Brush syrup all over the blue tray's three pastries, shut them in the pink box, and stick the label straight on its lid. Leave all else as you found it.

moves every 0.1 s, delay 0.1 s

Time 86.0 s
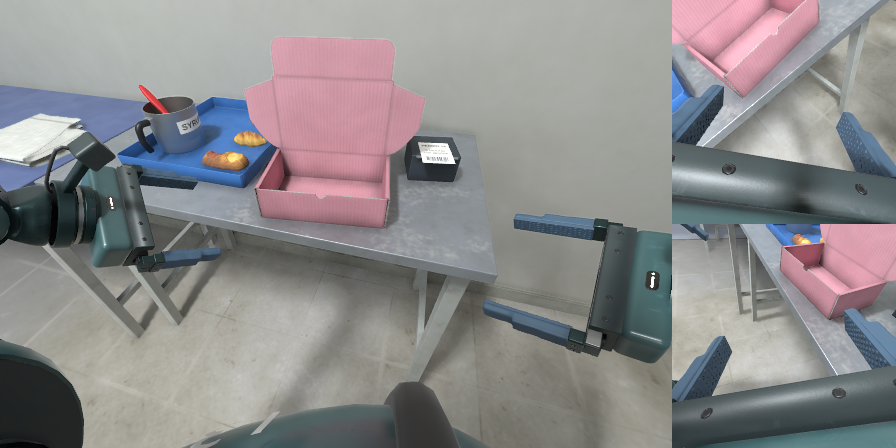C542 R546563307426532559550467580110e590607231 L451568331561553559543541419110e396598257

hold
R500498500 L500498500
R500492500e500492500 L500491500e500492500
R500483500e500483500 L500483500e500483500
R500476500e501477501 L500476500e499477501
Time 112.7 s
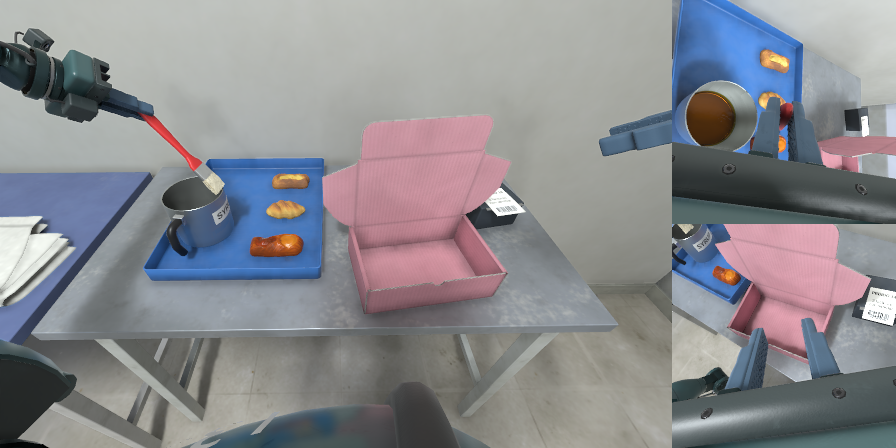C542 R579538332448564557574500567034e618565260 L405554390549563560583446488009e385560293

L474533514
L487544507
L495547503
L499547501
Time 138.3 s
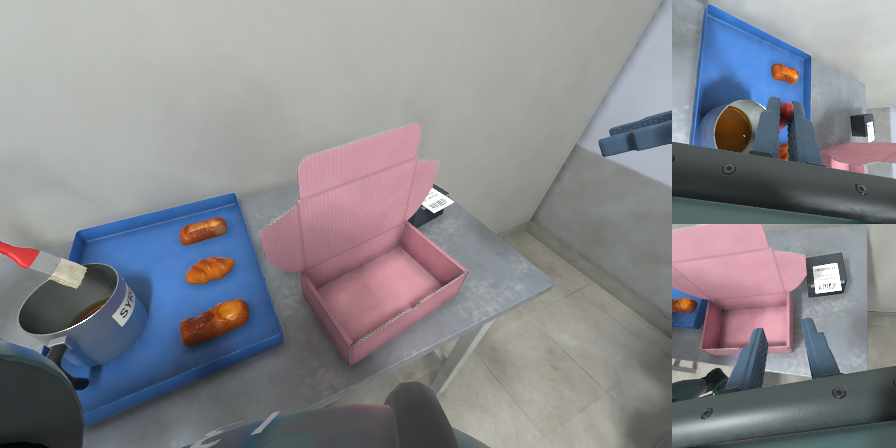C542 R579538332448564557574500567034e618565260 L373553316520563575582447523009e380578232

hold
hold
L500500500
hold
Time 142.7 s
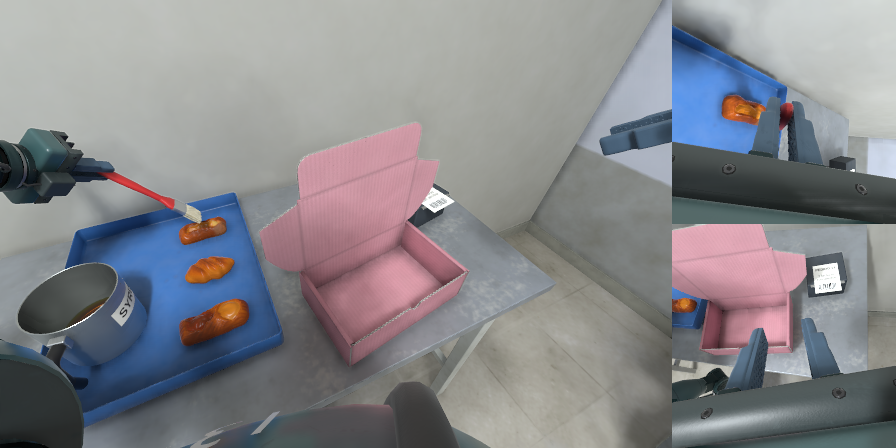C542 R579538332448564557574500567034e618565260 L392576367517557580570436531010e371562251

L507540509502495496500
L507528505501498497500
L511518503e501501504
L513511503e500498505
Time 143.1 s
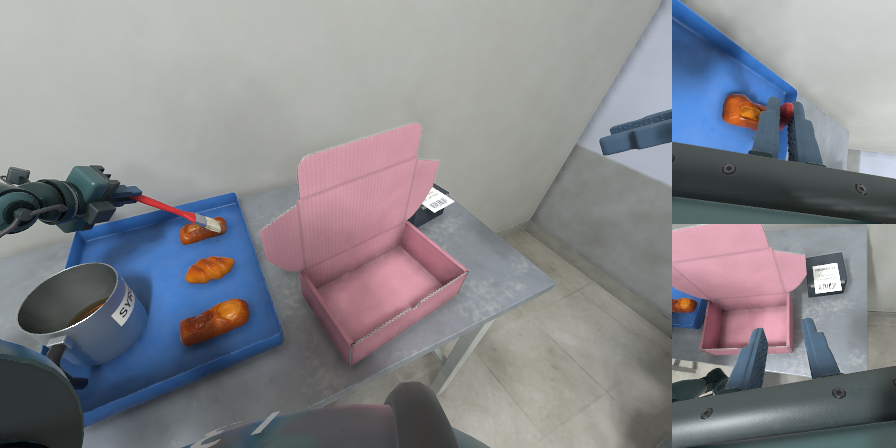C542 R579538332448564557574500567034e618565260 L396591371514554583565432534010e372565252

L504503499e500499500
L492496495e500501493
L490489494e499499493
L493481495500501501500
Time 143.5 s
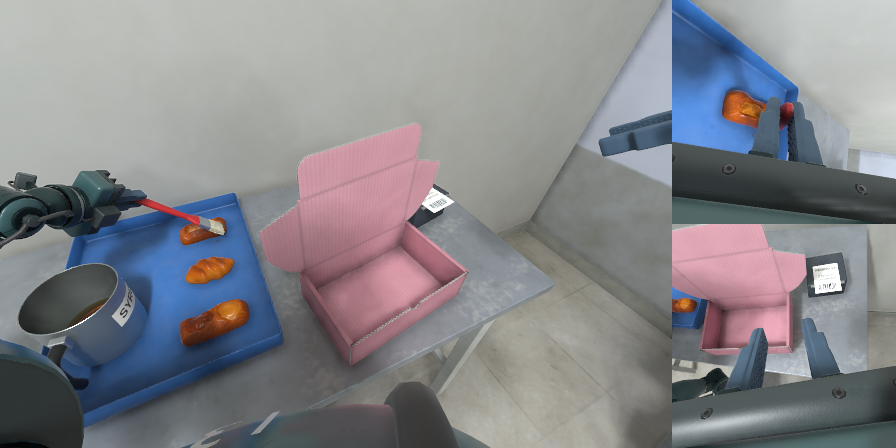C542 R579538332448564557574500567034e618565260 L396591370515555583565432534010e372565252

L496470494499503503500
L495460491499505504500
L493455488498507506500
L492454485498508507500
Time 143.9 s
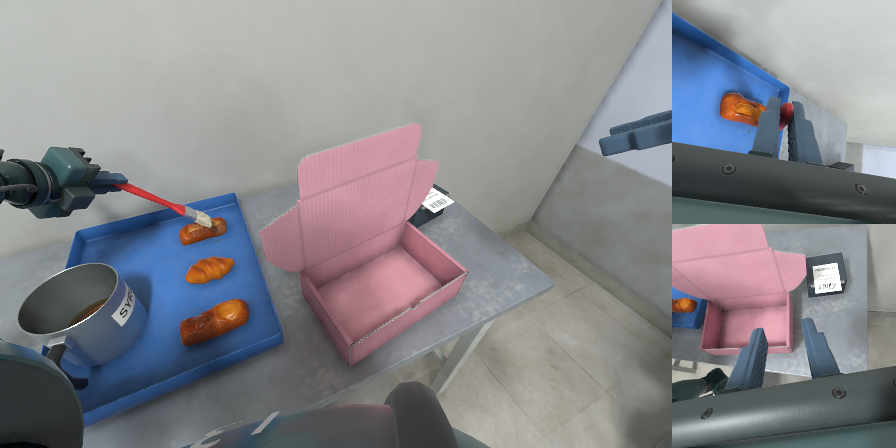C542 R579538332448564557574500567034e618565260 L393578367516556581569435531010e371564250

L491455481498508507500
L489458476498508506500
L486466468498506505500
L484475461498505504500e503509487
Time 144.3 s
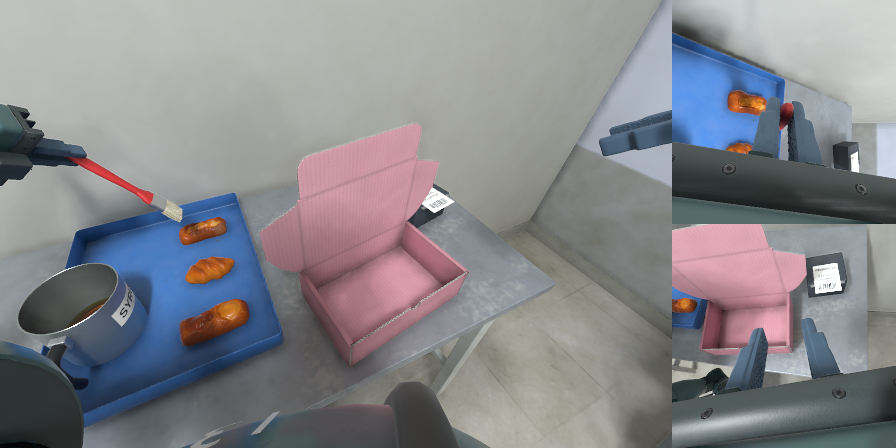C542 R579538332448564557574500567034e618565260 L389559358520561577578443524010e370562250

L482485456499503503500e506516481
L481493454499501502500e508520477
L481498452e511522475
L482500452
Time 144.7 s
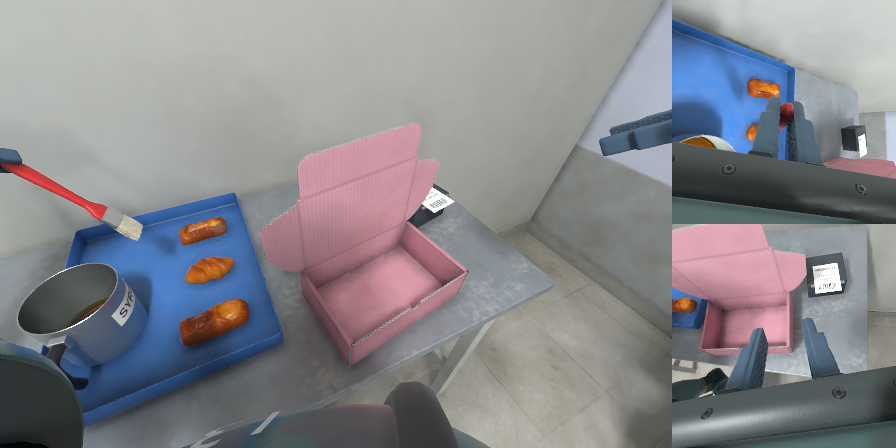C542 R579538332448564557574500567034e618565260 L382553340521563575581446522010e373568243

L481501452
L482501455500500501500
L486501464
L490501475
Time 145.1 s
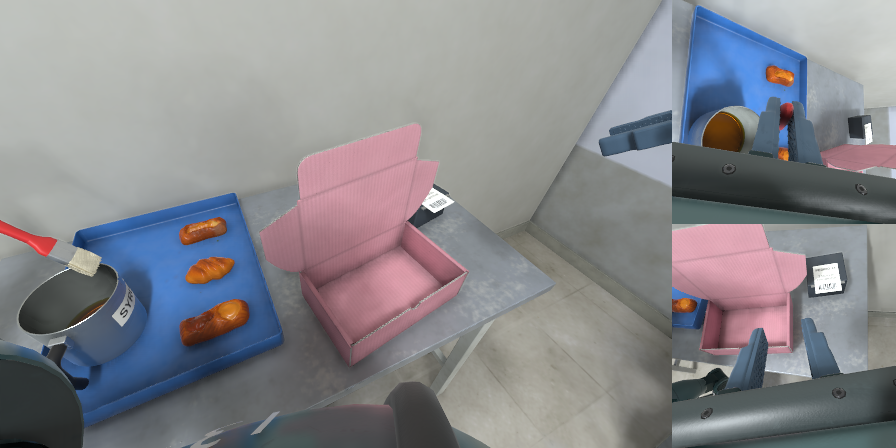C542 R579538332448564557574500567034e618565260 L375553320520562575582447522010e378576234

L495501488
hold
hold
hold
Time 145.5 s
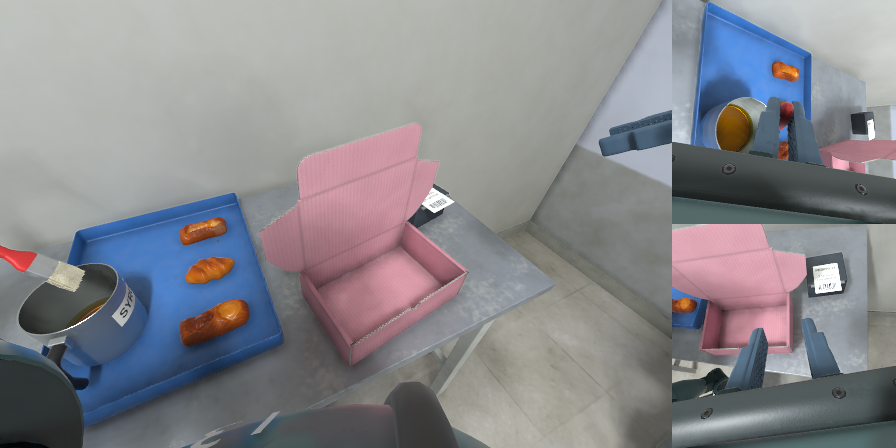C542 R579538332448564557574500567034e618565260 L373553315520563575582447522010e380578232

hold
hold
hold
hold
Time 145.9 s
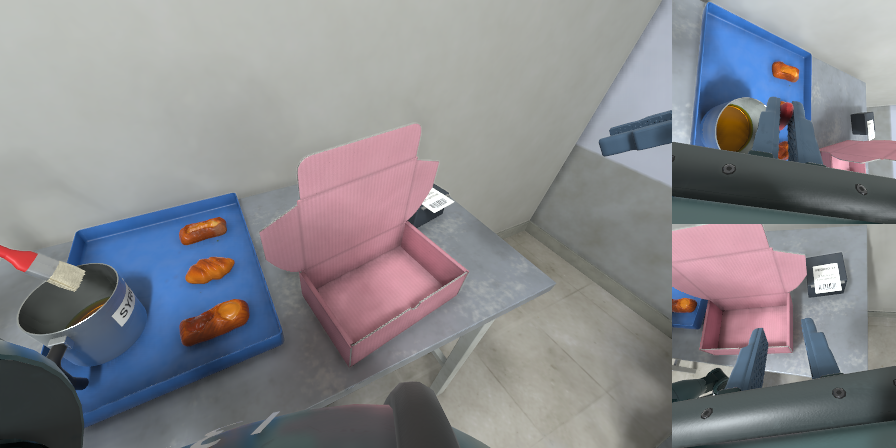C542 R579538332448564557574500567034e618565260 L373553316520563575582447522010e380578232

L500500501
L503500508
L506500517
L511500531
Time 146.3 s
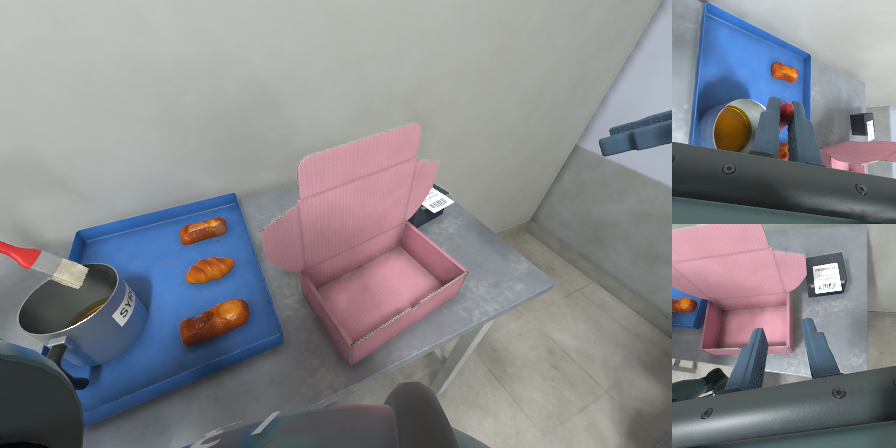C542 R579538332448564557574500567034e618565260 L374553319520563575582447522010e379577233

L515500542500500499500
L518500548
L518501548
L518502548501499499500e488478521
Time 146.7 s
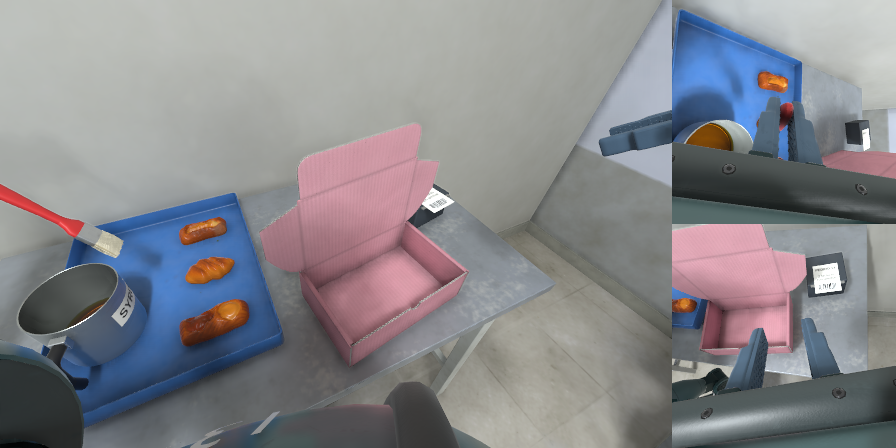C542 R579538332448564557574500567034e618565260 L380554335521563575582447522010e375573239

L517504547501499498500
L517513545501498497500
L515522542502496496500
L513532534502493495500
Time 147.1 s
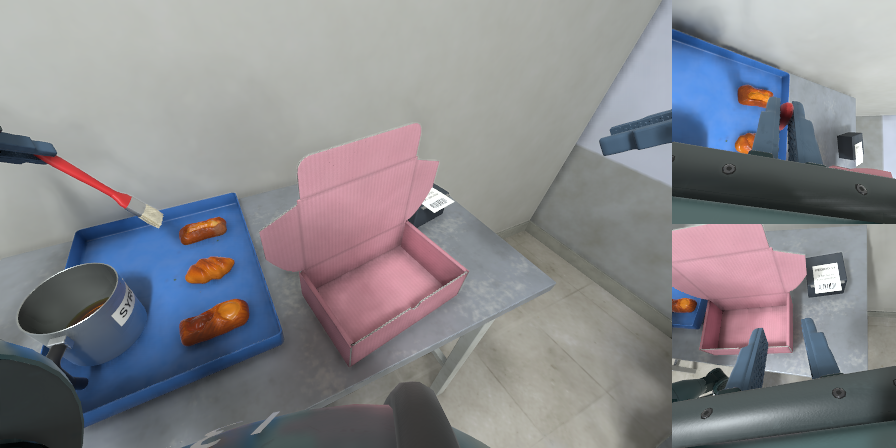C542 R579538332448564557574500567034e618565260 L387557354521562576580444524010e371564248

L510539527503492493500
L508545520503491492500e501503495
L506547516503491493500e502506495
L506544511502493494500e503508497
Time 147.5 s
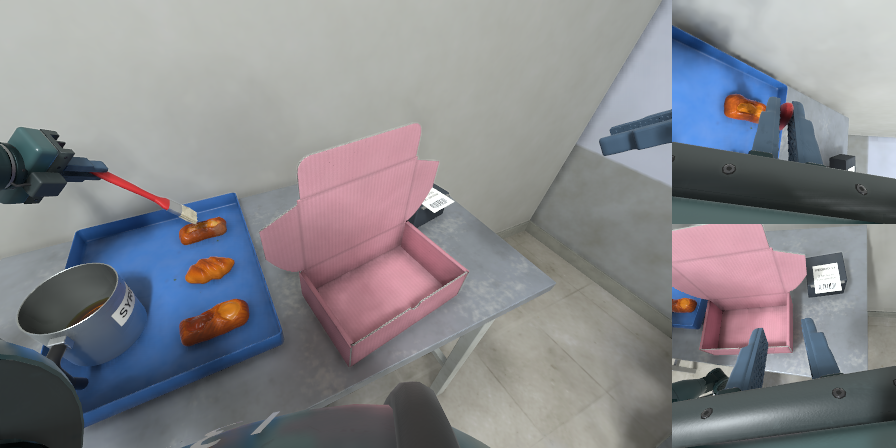C542 R579538332448564557574500567034e618565260 L391574365517557580571436530010e371563250

L505538509502495495500e503508499
L504529506501497497500
L503520503
L502510501
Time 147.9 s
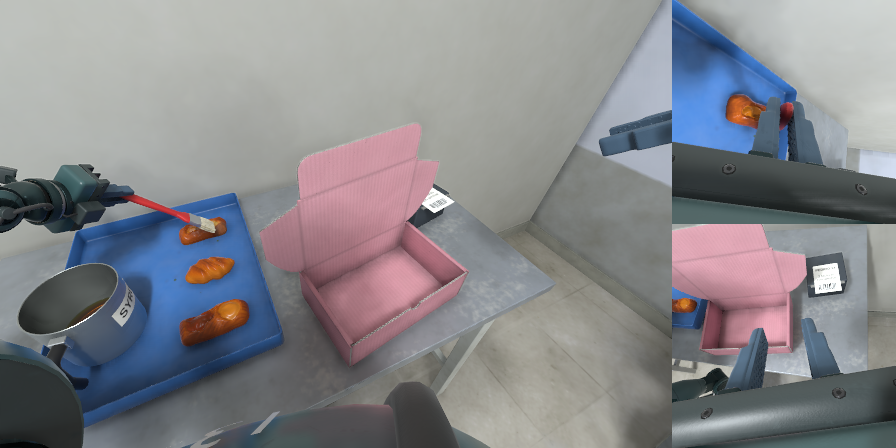C542 R579538332448564557574500567034e618565260 L393589369515554583565432533010e372566249

hold
hold
hold
hold
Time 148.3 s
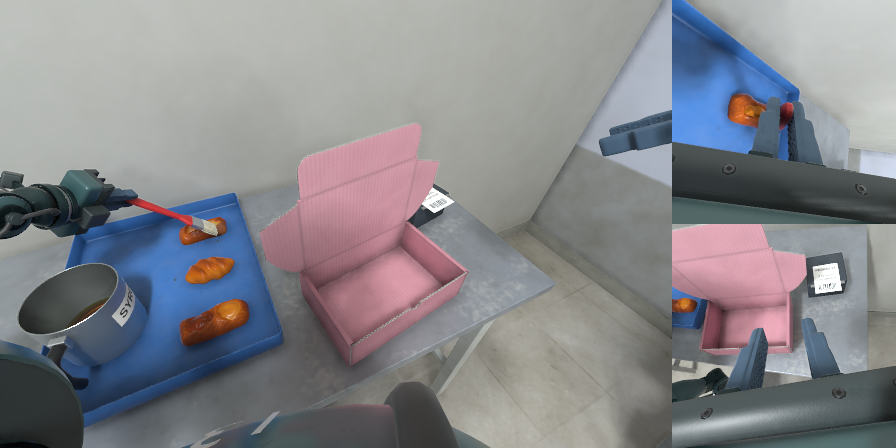C542 R579538332448564557574500567034e618565260 L393590369515554583565432533010e372567249

hold
hold
hold
L503503501
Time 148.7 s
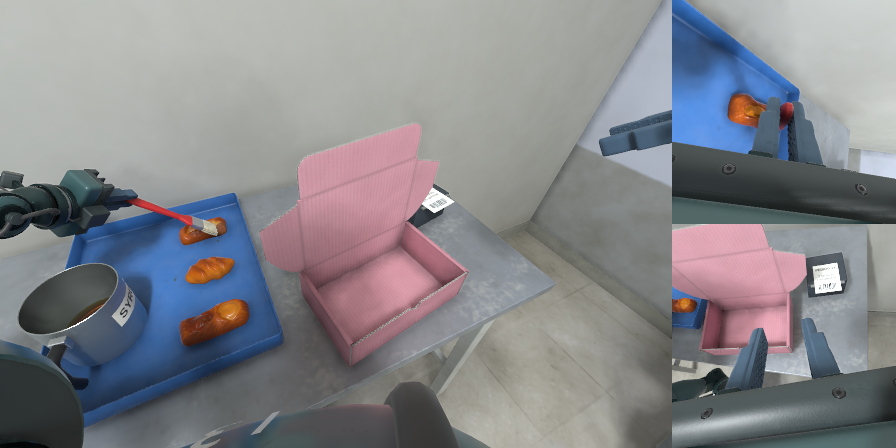C542 R579538332448564557574500567034e618565260 L393590369515554583565432533010e372567249

L506506503
L509507505
L510506506
L510505506
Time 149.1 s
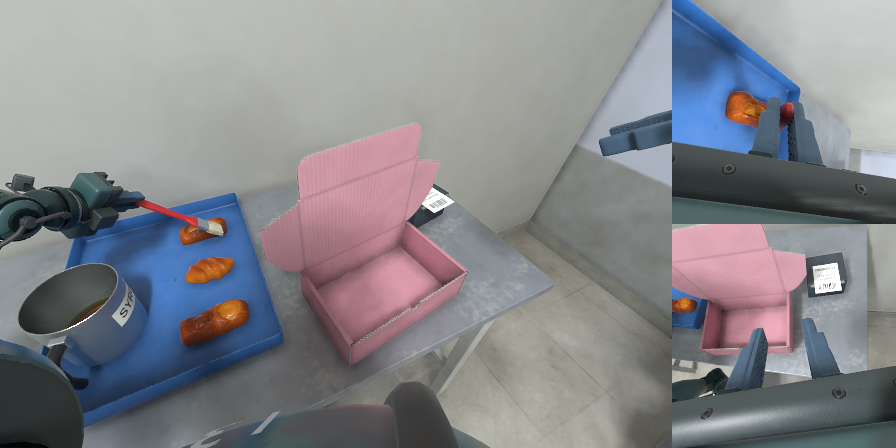C542 R579538332448564557574500567034e618565260 L396592370515554583565432533010e372567251

L508505505
L502502501
L495498497
L491497495
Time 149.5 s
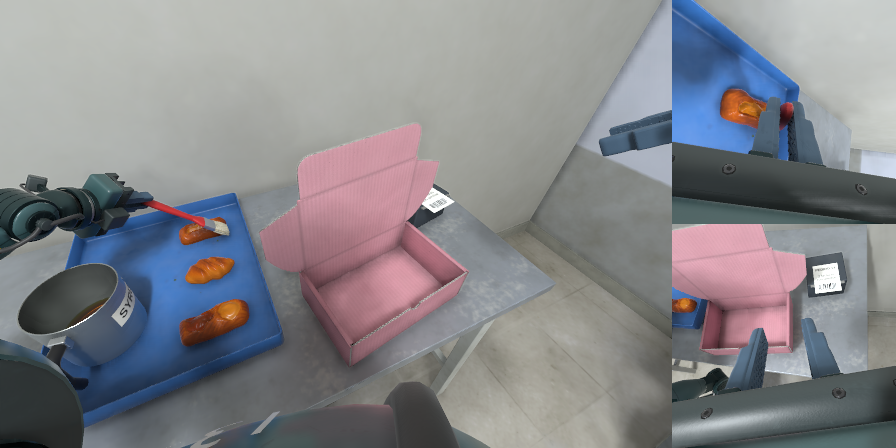C542 R579538332448564557574500567034e618565260 L398594371515554583565432533010e372566253

L490496494e499498493
L489493494500499500500e499498492
L488490494
L485486493
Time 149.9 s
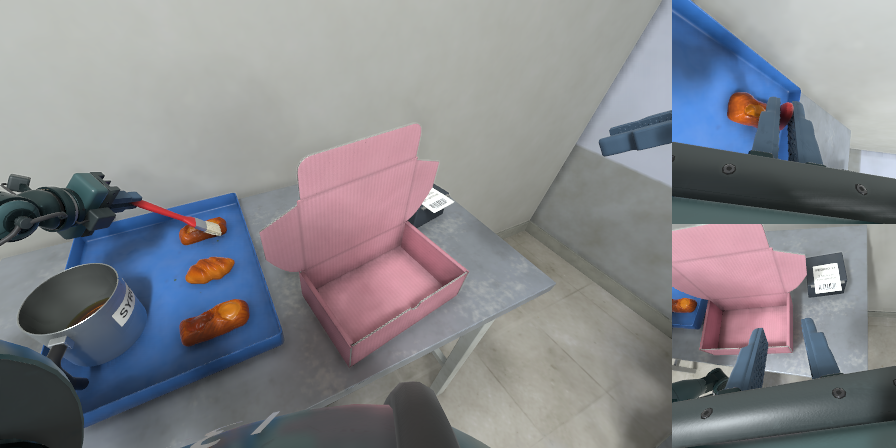C542 R579538332448564557574500567034e618565260 L393591369514554583565432534010e372566249

L483484491
L484484491
L488487494
L493493497
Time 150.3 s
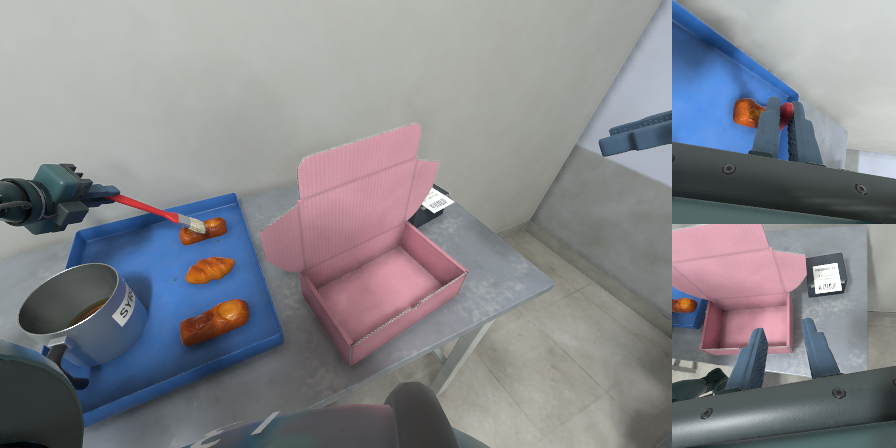C542 R579538332448564557574500567034e618565260 L388585366514554583565432534010e372567246

hold
hold
hold
hold
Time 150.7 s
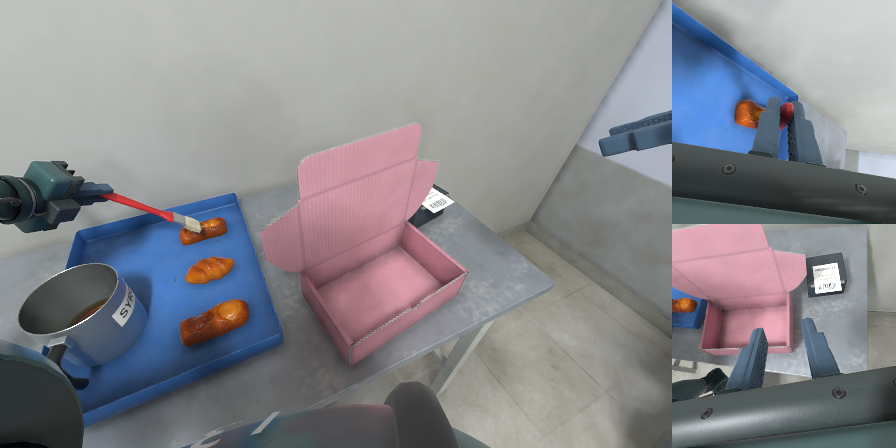C542 R579538332448564557574500567034e618565260 L387584365514554583565432534010e372567246

hold
hold
hold
L499491497500502501500
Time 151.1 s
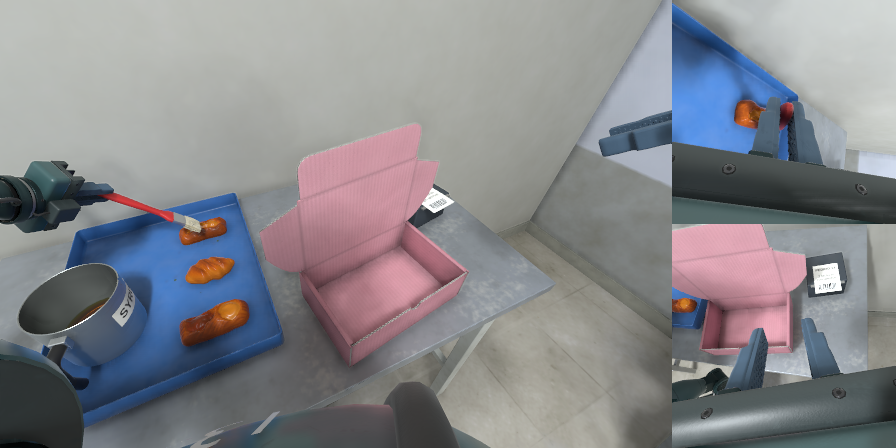C542 R579538332448564557574500567034e618565260 L387584365514554583565432534010e372567246

L498480494499504503500
L497466490498506505500
L496456486497508507500
L495453481497510508500
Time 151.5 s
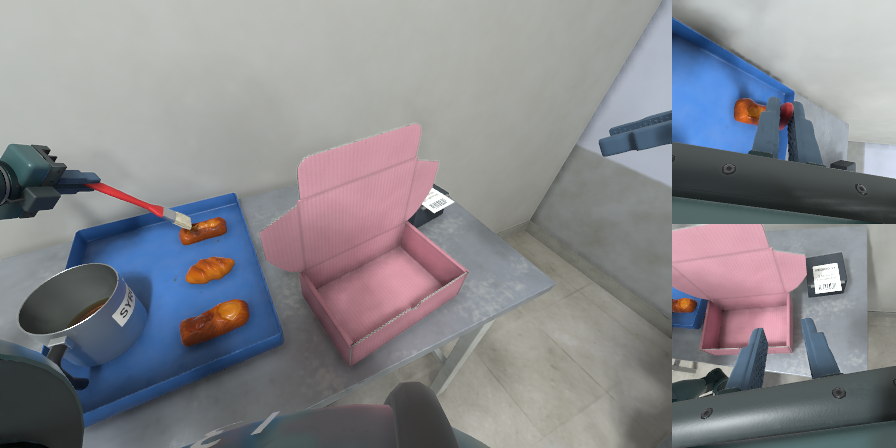C542 R579538332448564557574500567034e618565260 L385571361517558580572437530010e371565246

L493455475497509507500
L490464466498507506500e500500493
L488472458499505505500e503507486
L487484452499503503500e507515479
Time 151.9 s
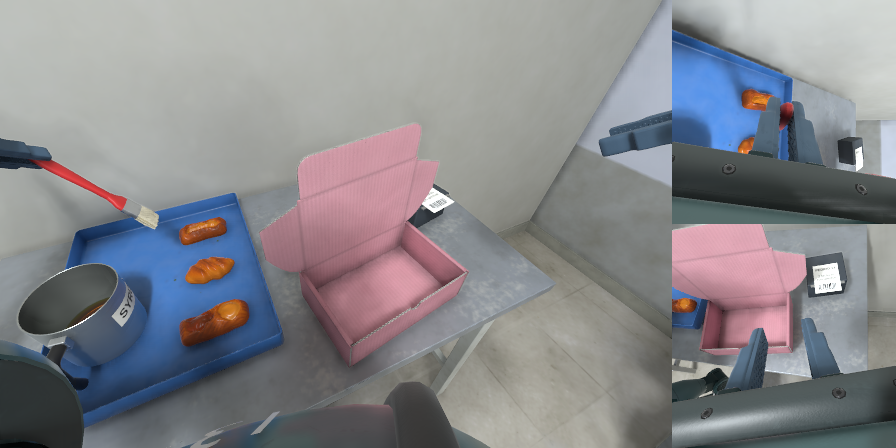C542 R579538332448564557574500567034e618565260 L381555348520562576580445523010e371564244

L487493449499502502500e510519476
L486499448
L486502449
L487513453500500498500
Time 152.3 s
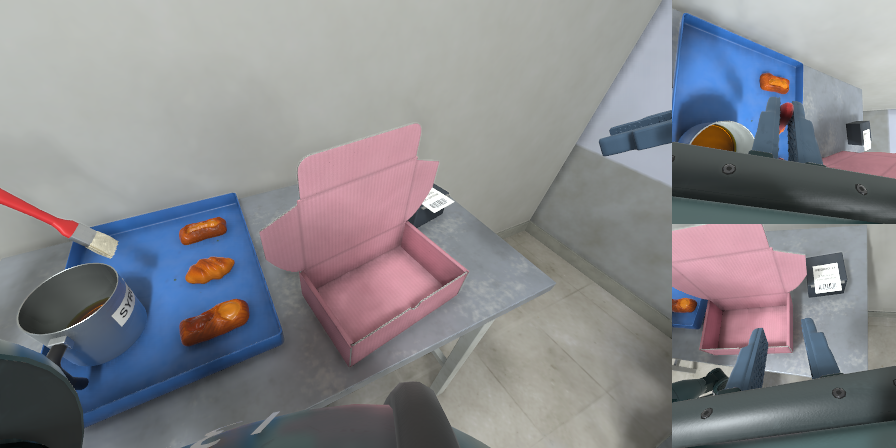C542 R579538332448564557574500567034e618565260 L377553329520563575582447522010e375571236

L489526461500500496500
L492539476501499494500
L495548489502499492500
L497553496502500491500
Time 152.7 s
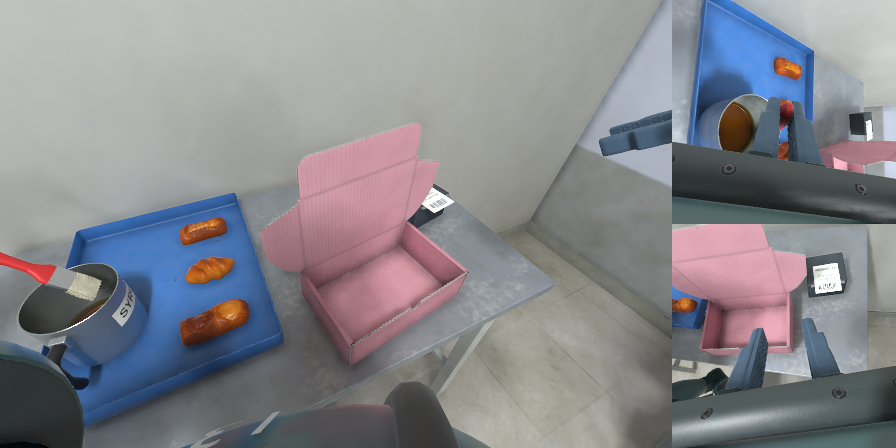C542 R579538332448564557574500567034e618565260 L373565315524560576578441522010e384582226

L498552498502500492500
L499545499502500494500
L500537499501500495500
L500528499500500497500
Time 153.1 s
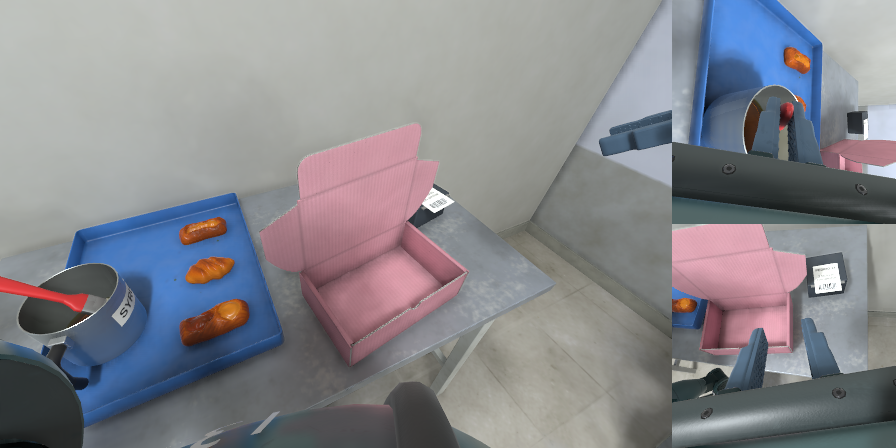C542 R579538332448564557574500567034e618565260 L373587315531554578571432519010e397593221

L500521500
L501516500
L501514500500499499528
L501508500
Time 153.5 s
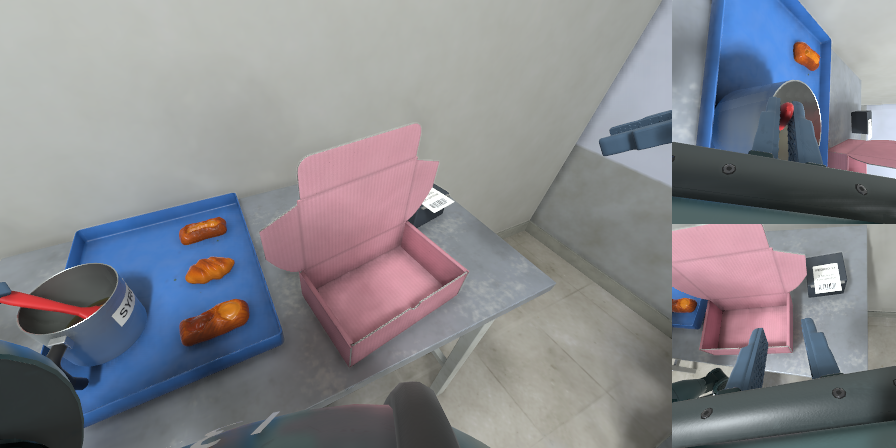C542 R579538332448564557574500567034e618565260 L373594314532554578570431519010e400595220

L501503500500500500500
L500500500
hold
hold
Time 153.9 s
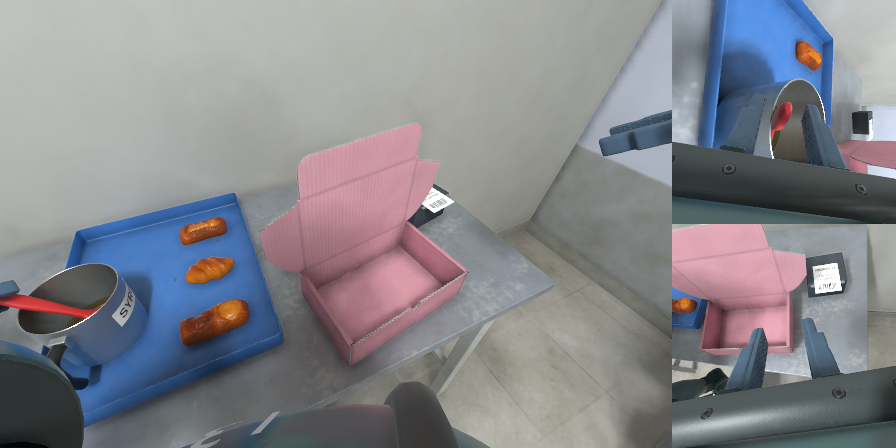C542 R579538332448564557574500567034e618565260 L373595315532554578570431519038e401596220

L500500500
hold
hold
L497494493
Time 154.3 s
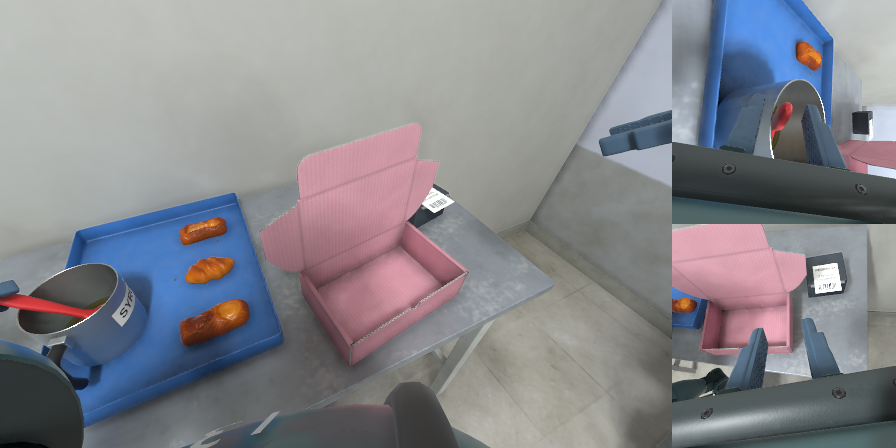C542 R579538332448564557574500567034e618565260 L373595315532554578570431519038e401596220

L492488485500500500540
L488482479500501501540
L485480481500503502540
L487487501501508505534
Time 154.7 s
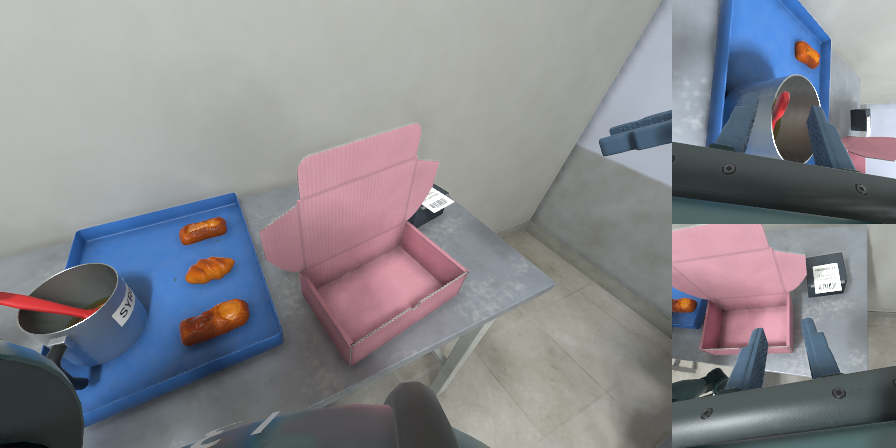C542 R579538332448564557574500567034e618565260 L370590308532554578570432519052e400594217

L490498524502512507500
L493506540503515509500
L494508545503515510500
L497509546502515510500
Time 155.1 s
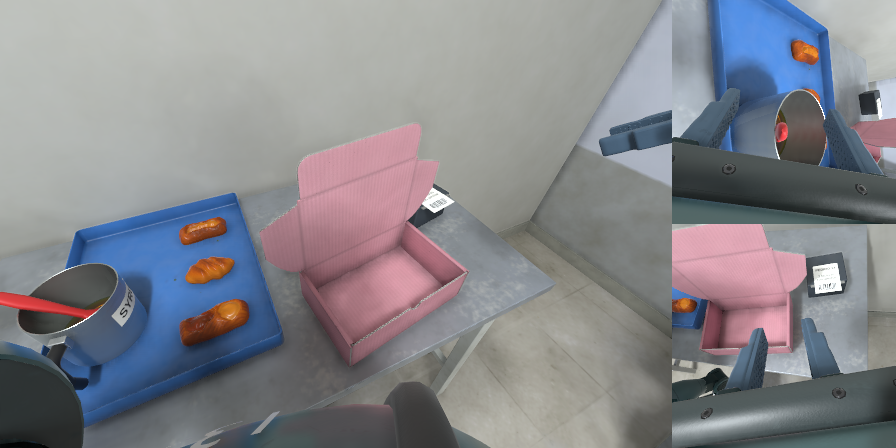C542 R579538332448564557574500567034e618565260 L365589318540555573579439503082e391589224

L499509544502515510500
L504509541502515511500
L509508537503515511500
L515508534502516511500
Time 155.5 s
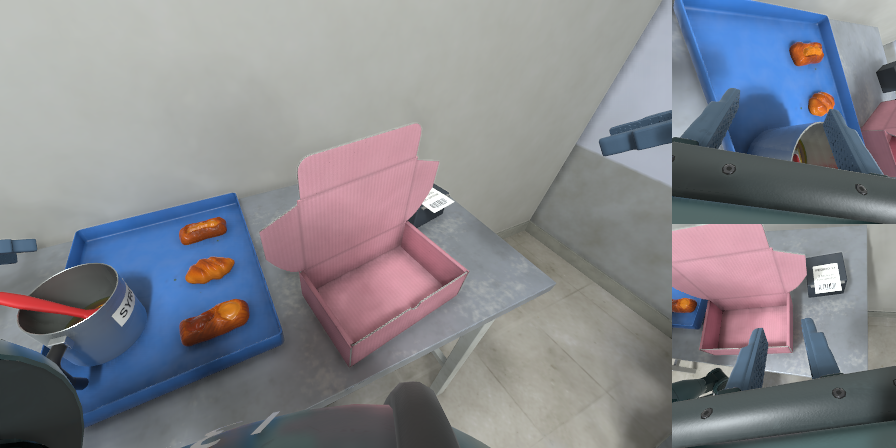C542 R579538332448564557574500567034e618565260 L366593336547560565586451483082e382583240

L520507530502515510500
L526506527502515510500
L531506523502515510500
L536505520502516510500e498495519
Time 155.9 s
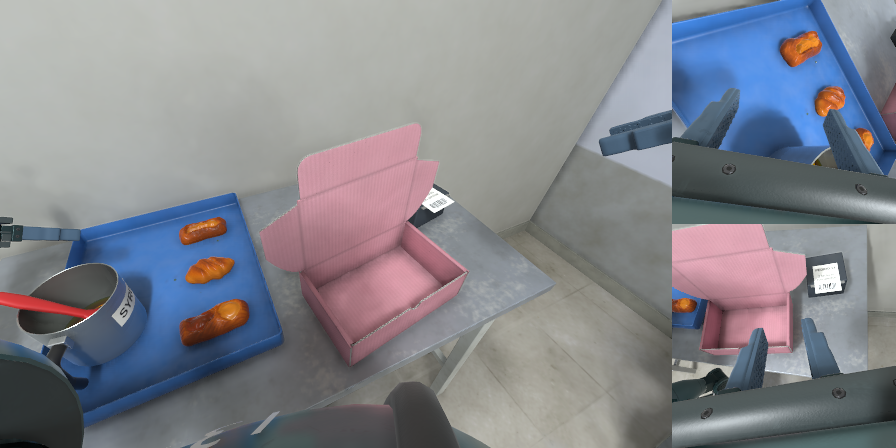C542 R579538332448564557574500567034e618565260 L375596348552565555585465462082e378578251

L540506518502516510500
L539506518501515510500
L539507519501515510500
L535509521502516510500
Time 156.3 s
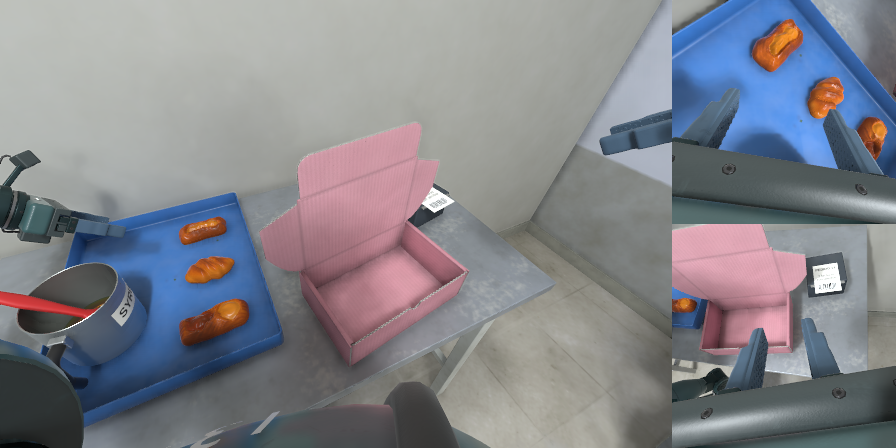C542 R579537332448564557574500567034e618565260 L391598356553572544579478442082e377575259

L531512524502516509500
L526514527502516509500e509495536
L523516530503516509500e517503540
L519519533503516509500e524507544
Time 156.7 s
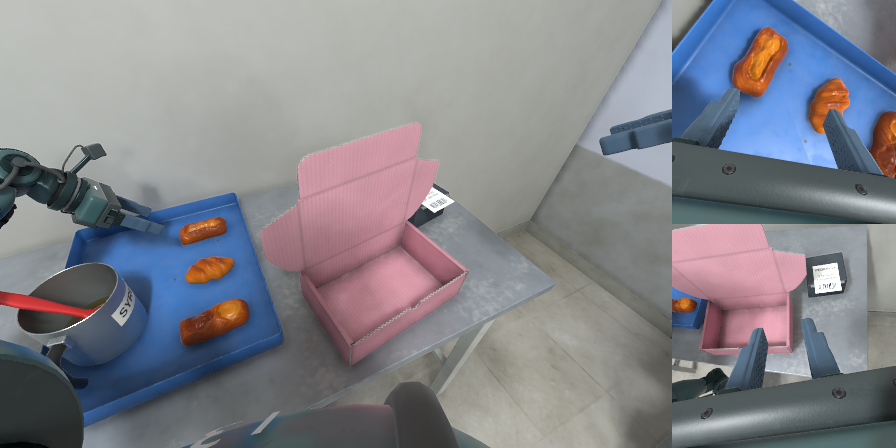C542 R579538332449564557574500567034e618565260 L404605368551579533563491423082e380571276

L515520535503515509500e528506545
L511517530502512507500e527504538
L507513522502509505500
L503507512501505503500
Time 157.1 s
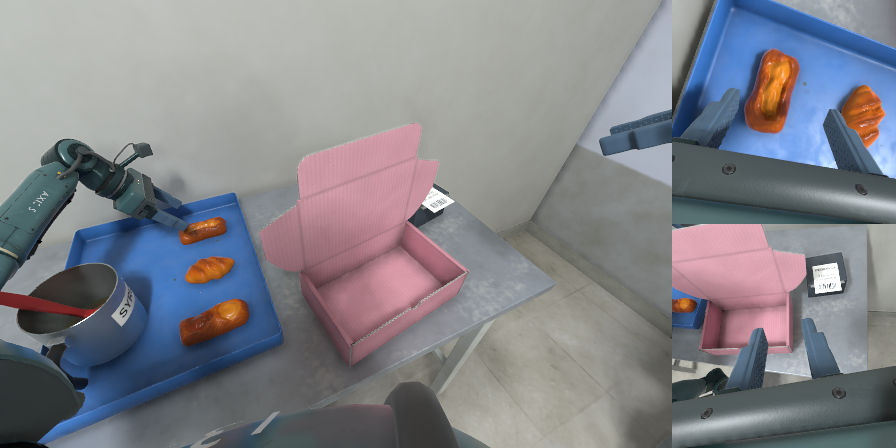C542 R579538332448564557574500567034e618565260 L408611379549583526549498413082e388572289

hold
hold
hold
L501506502501500500497
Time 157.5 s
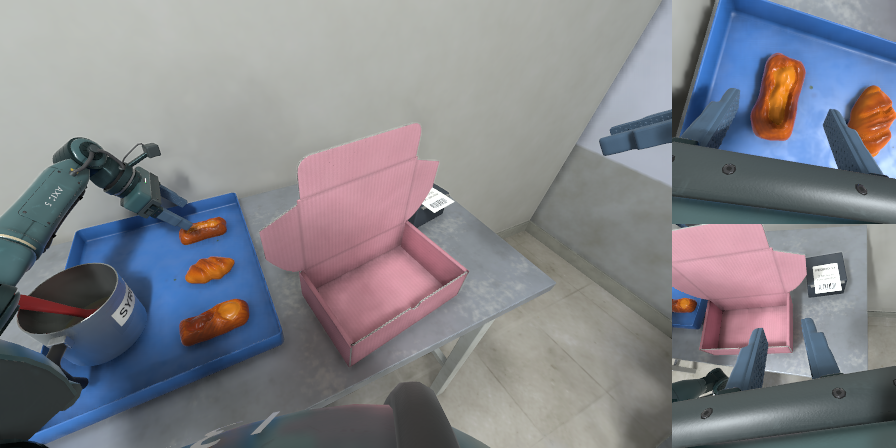C542 R579538332448564557574500567034e618565260 L409612381548584525546500411082e391572293

L504514504500501500496
L507520505500501500500
L508520506500501500497
L509520505
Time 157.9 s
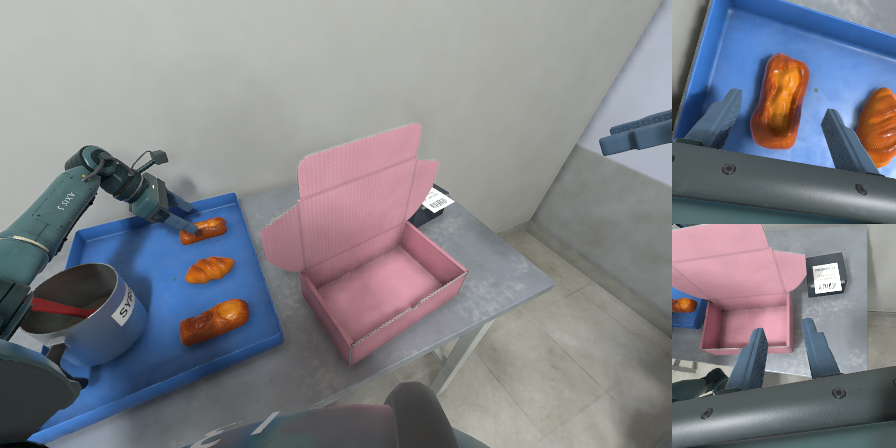C542 R579538332448564557574500567034e618565260 L411619383549584524545500411075e394574295

L509518505500500500497
L508516504
L507513503500500500497
L504508502
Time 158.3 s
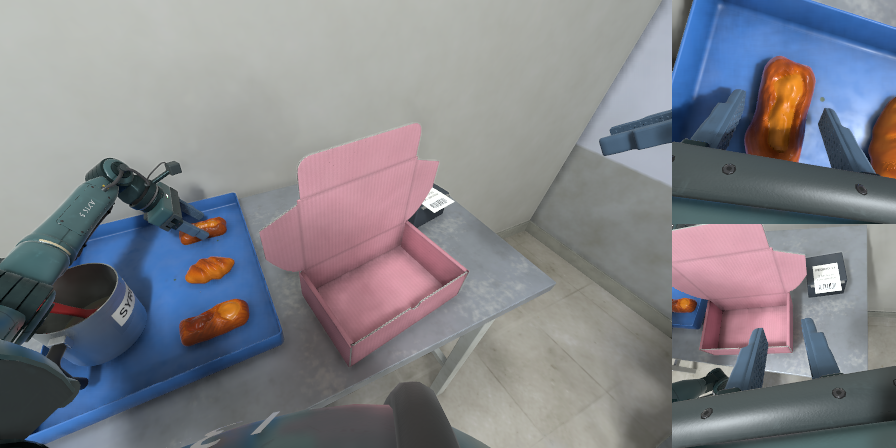C542 R579538332448564557574500567034e618565260 L414626385549584524545500411069e398576297

L501502501500500500497
hold
L500500500500500500497
hold
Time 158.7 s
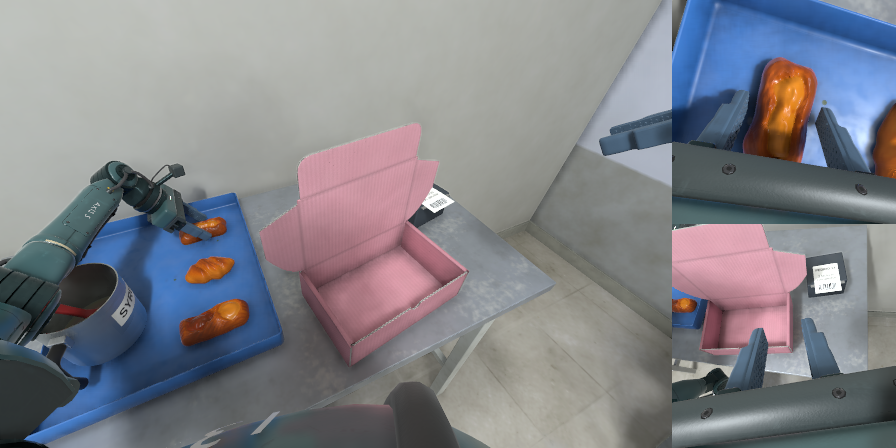C542 R579538332448564557574500567034e618565260 L415627385549584524545500411063e398576298

L500500500500500500497
hold
L500500500500500500497
hold
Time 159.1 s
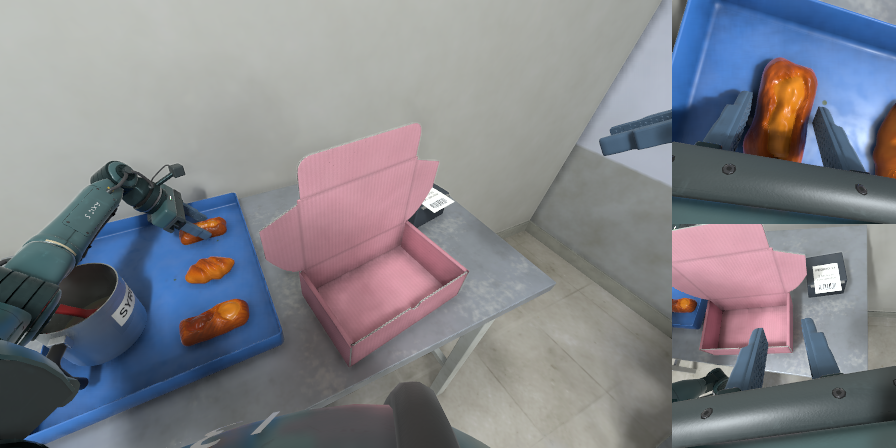C542 R579538332448564557574500567034e618565260 L415627385549584524545500411057e398576298

L500500500500500500497
hold
L500500500500500500497
hold
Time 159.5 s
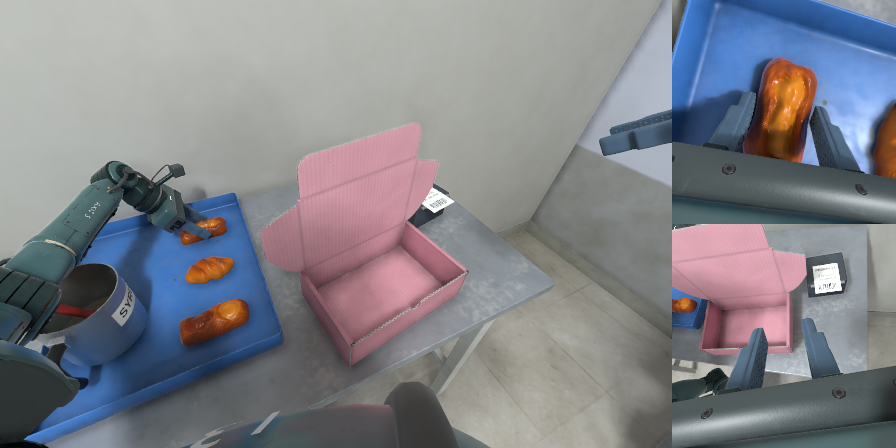C542 R579538332448564557574500567034e618565260 L415627385549584524545500411051e398576298

L500500500500500500497
hold
L500500500500500500497
hold
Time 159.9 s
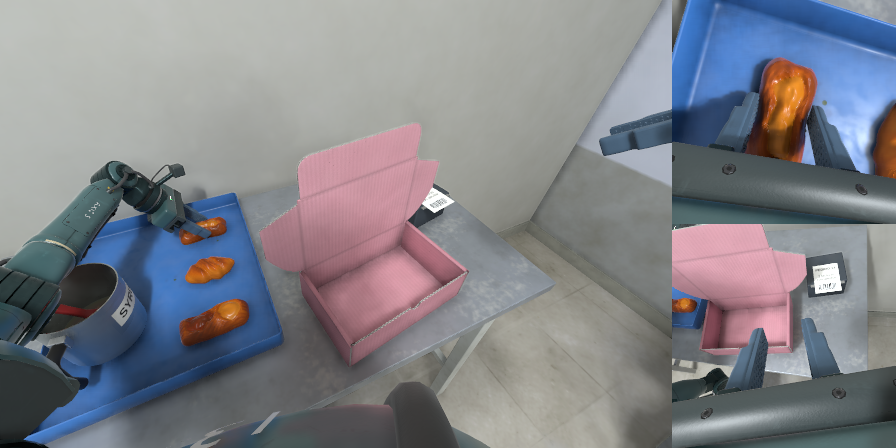C542 R579538332448564557574500567034e618565260 L415627385549584524545500411046e398576298

hold
hold
hold
hold
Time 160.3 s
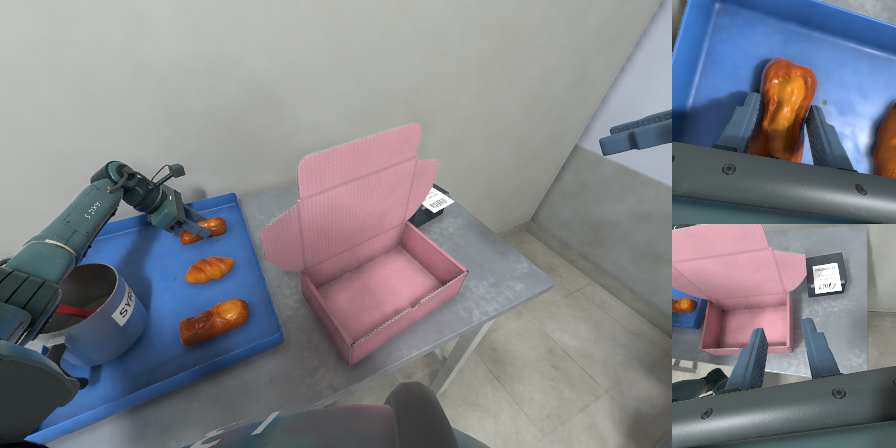C542 R579538332448564557574500567034e618565260 L415627385549584524545500411046e398576298

hold
L500500500500500500497
L500499500500500500496
L500493500
